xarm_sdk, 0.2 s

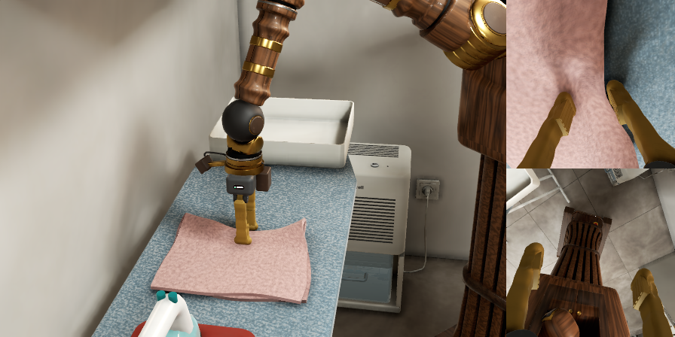R 365 14 1192, 0 0 -100, 0 -100 0, 100. L 163 658 880, -6 7 -100, 71 -70 -9, 38. Camera -731 1180 1566, 75 -46 -48, -54 -84 -4
right.set_servo_cartesian([365.1, 13.7, 1192.2, 179.8, 0.1, 0.0])
right.set_gripper_position(850)
left.set_servo_cartesian([163.2, 657.7, 880.1, -175.0, -0.3, 45.2])
left.set_gripper_position(326)

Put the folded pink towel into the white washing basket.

right.set_servo_cartesian([364.9, 14.3, 1192.2, 179.9, 0.0, 0.0])
left.set_servo_cartesian([157.0, 663.0, 877.6, -174.2, -0.2, 45.2])
left.set_gripper_position(253)
